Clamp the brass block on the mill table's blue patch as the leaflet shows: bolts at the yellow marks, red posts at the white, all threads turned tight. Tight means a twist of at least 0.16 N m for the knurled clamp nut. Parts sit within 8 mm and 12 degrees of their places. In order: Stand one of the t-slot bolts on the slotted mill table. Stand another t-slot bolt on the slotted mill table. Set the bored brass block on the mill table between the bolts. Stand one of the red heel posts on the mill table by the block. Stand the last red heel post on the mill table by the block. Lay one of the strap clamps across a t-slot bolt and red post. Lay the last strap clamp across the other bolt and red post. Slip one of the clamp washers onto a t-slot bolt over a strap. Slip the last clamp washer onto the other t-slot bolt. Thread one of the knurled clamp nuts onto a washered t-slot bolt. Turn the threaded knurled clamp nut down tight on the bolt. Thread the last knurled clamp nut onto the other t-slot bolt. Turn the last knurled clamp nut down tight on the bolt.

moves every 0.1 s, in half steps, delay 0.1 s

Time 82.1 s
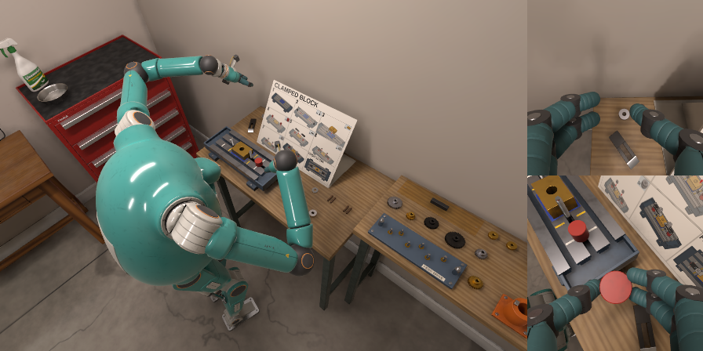C551 R485729447486581557597500525025t500478645i512520646m488521647e502722355 L457708554552572546566500425030t500524645i512477646m488477646e352668527

R424486576500492500500
R424490576500490500500
R424492576500490500500
R424492576500492500500
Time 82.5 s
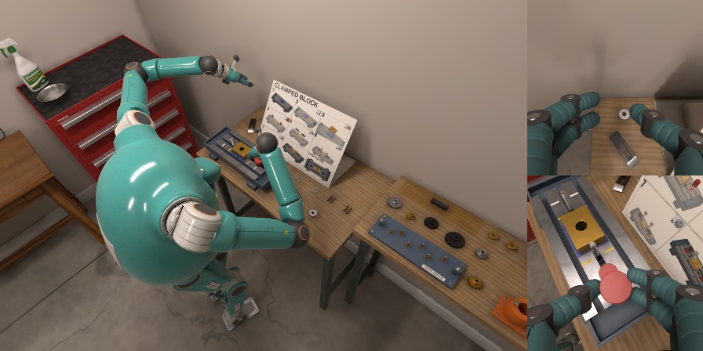C551 R468726464481581556595500531025t500478645i512520646m488521647e498720375 L457708554552572546566500425030t500524645i512477646m488477646e352668527

R424492576503492500500
R424494576503490500500
R424494576500490500500
R424494576500490500500
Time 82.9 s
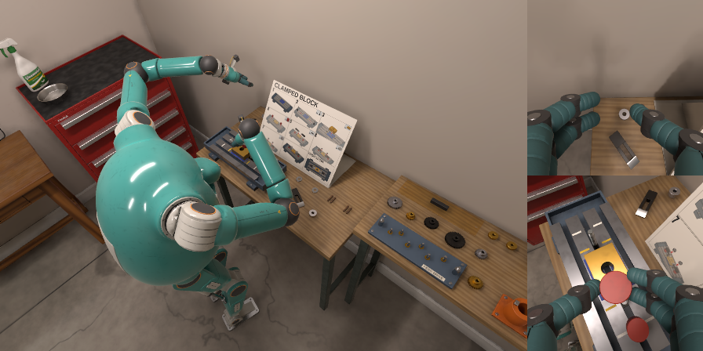C551 R452725480477581555593500538025t500478645i512520646m488521647e490716393 L457708554552572546566500425030t500524645i512477646m488477646e352668527

R427494576503490500500
R429496573503490500500
R439512563503490500500
R453532551503490500500
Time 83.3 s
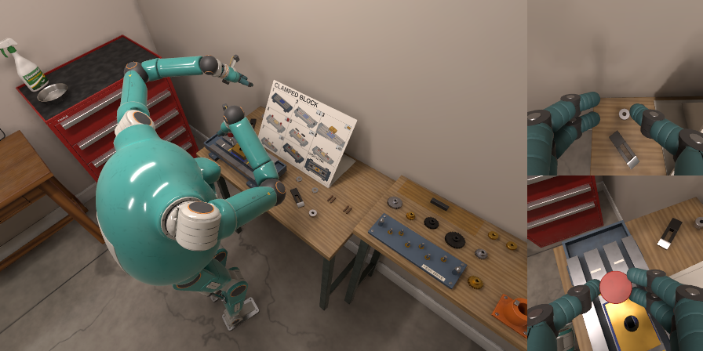C551 R436724496473580553589500545025t500478645i512520646m488521647e479711407 L457708554553572546566500425030t500524645i512477646m488477646e352668527

R472560532503492500500
R484576516503494500500
R496566505501496502500
R500542500
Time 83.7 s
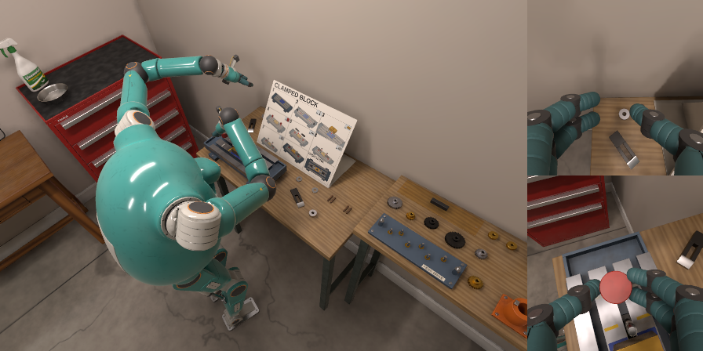C551 R430737503470580552587500550025t500478645i512520646m488521647e474716407 L457708554553572545566500424030t500524645i512477646m488477646e352668527

R502520499500498500500
hold
R500500500
hold
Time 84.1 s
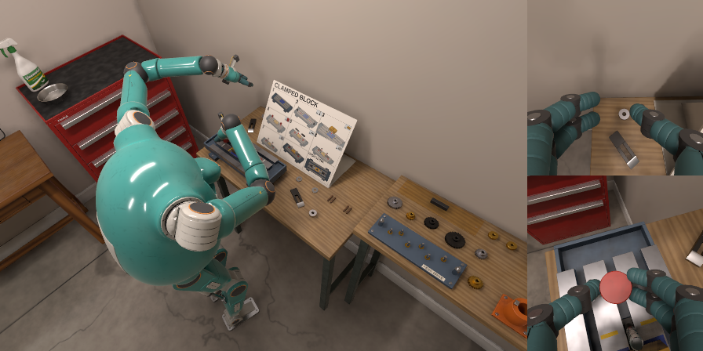C551 R430741503469580552586500551025t500478645i512520646m488521647e474717406 L457708554553572545566500424030t500524645i512477646m488477646e352668527

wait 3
R501506502
R501514502
R501516502
R500514500t500510497i500492498m500491498
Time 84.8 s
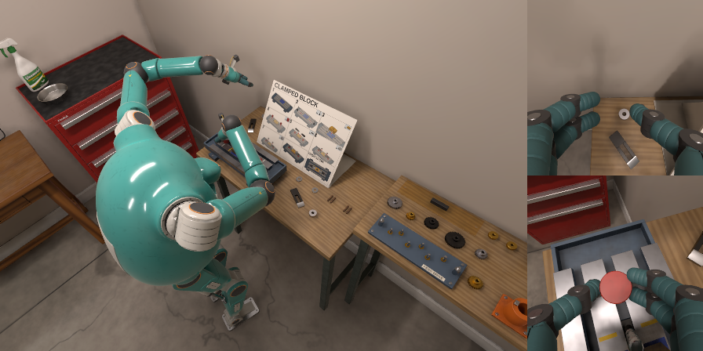C551 R430744503469580552586500551025t500478645i512520646m488521647e473718406 L457708554553572545566500424030t500524645i512477646m488477646e352668527

Rt500504499i500497499m500497499
Rt500499500i500501500m500501500
Rt500498500i500502500m500502500
Rt500497500i500503500m500504500
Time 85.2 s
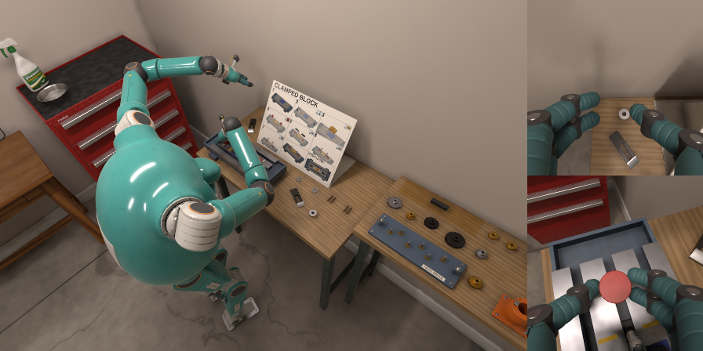C551 R430744503469580552586500551028t500476645i512521646m488522647e473718406 L457708554553572545566500424030t500524645i512477646m488477646e352668527

Rt500496500i500504500m500505500
Rt500494500i500506500m500509500
Rt500496500i500505500m500509500
Ri500504500m500508500
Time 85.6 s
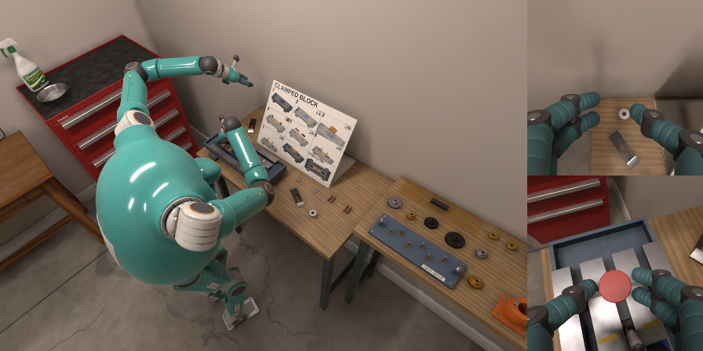C551 R430745503469580552586500551039t500471645i512527646m488528646e473718406 L457708554553572545566500424030t500524645i512477646m488477646e352668527

hold
hold
Rm500502501
hold
Rm500501501
Rm500500501
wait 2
R500484500m500499500 L500486500497498502500t500509500i500491500m500491500
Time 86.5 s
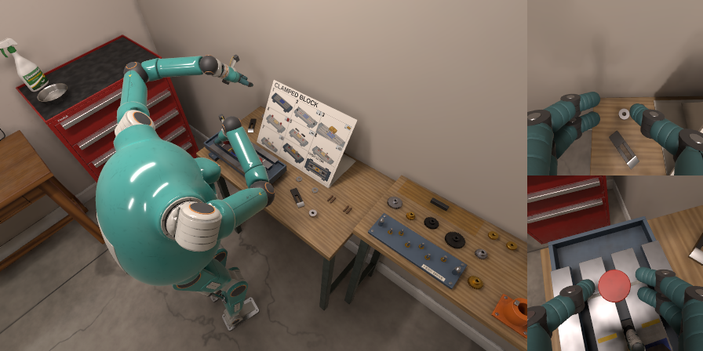C551 R430744503469580552586500551042t500470645i512529646m488531647e473718406 L457708554553572545566500424030t500524645i512477646m488477646e352668527

R503464500500502500500e511480509 L499476498489496505500t500510500i500490500m500490500
R512440499497506500500m500498500 L501486494483492510500t500509500
R529430496497512500500 L499512488476490515500
R556434492496518498500 L498536484472488515500
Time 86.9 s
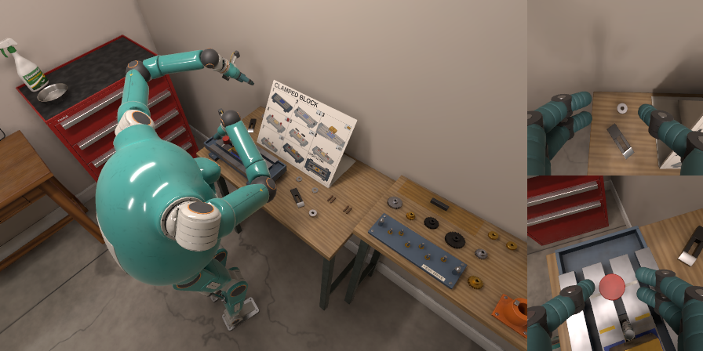C551 R433733502472580553588500547042t500470645i512529646m488530647e476713408 L457706553545580539569496428049t500534645i512467646m488467646e357667528

R580446488494522499500 L497550485470486516500
R591458477494524499500 L497560485471486518500
R595470465494526499500 L496562483472486520500
R592478454496528498500 L497560482473486521500
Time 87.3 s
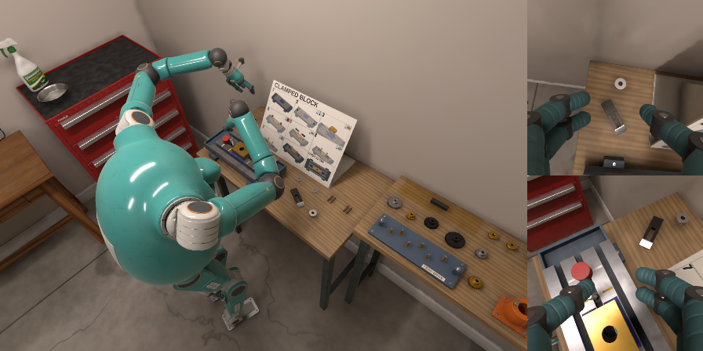C551 R452724498482583553595501530042t500470645i512529646m488529647e485709404 L456718549531592524577491437050t500534645i512467646m488467646e364673529

R589484449496528498500 L498558484475486520500
R588486445498528497500e544502454 L500558486475484520500
R584488443498528497500e543502450 L500558490475484520500
R583490441499528498500 L501556492476484522500
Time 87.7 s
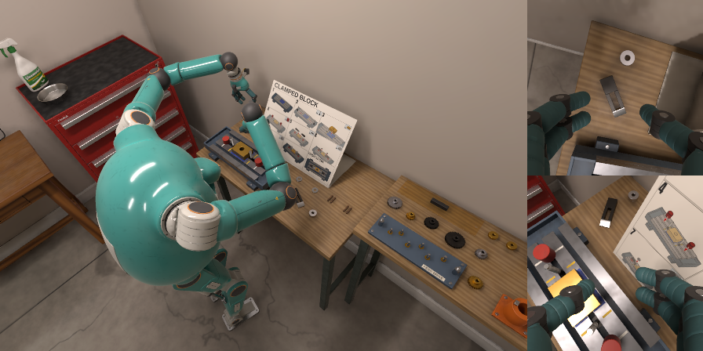C551 R471721486495584554600499510042t500470645i512529646m488529647e494710394 L455731546514599508585492448050t500534645i512467646m488467646e374679529

R584490438499528498500 L504558492477484523500
R584490438500528497500 L504564492481486521500
R584490438503528498500 L503568493483488517500
R583492437503528498500 L500554497489492513500e533518491
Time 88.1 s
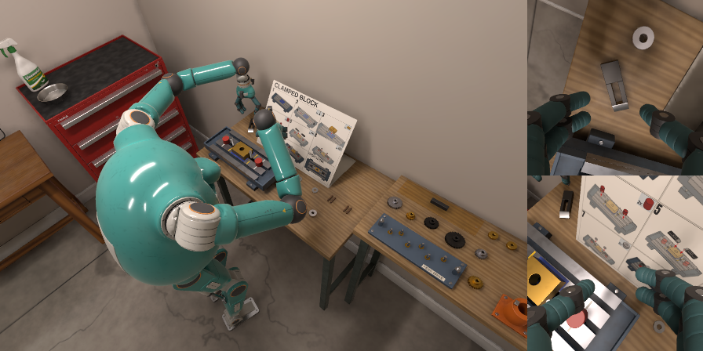C551 R490719472508583555599498489042t500470645i512529646m488529647e500713382 L456745544499600493591498458050t500534645i512467646m488467646e385686526

R583492437503526498500 L500534500495496506500
R584490435503528498500 L500516503500498503500
R583492437504528499500
R581492438506526498500e517502434
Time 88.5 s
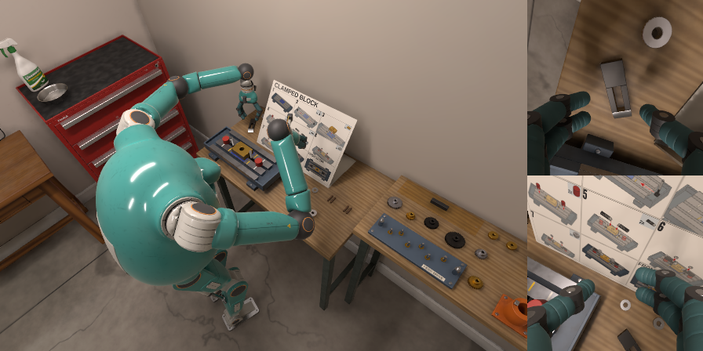C551 R508717458520581554595497468042t500470645i512529646m488529647e505714369 L456749544495599491592501460050t500534645i512467646m488467646e388687526

R583492437508526497500 L500500500
R583492437508526497500
R581498438509526499500
R576512444510524497500
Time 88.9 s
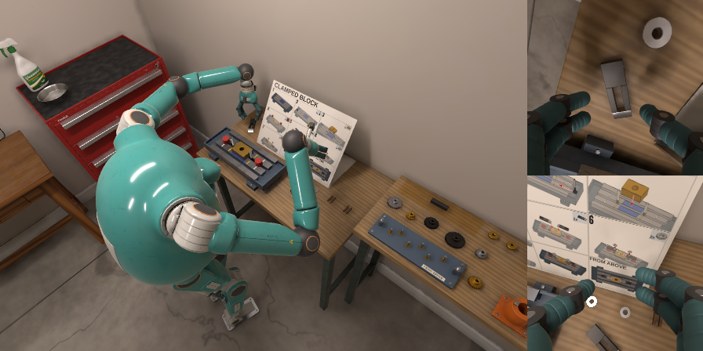C551 R526715445532578554587498451042t500470645i512529646m488529647e506715355 L456749544495599491592500460050t500534645i512467646m488467646e388687526

R564526452510522497500
R540532469506516498500
R515528487503510498500
R503516498
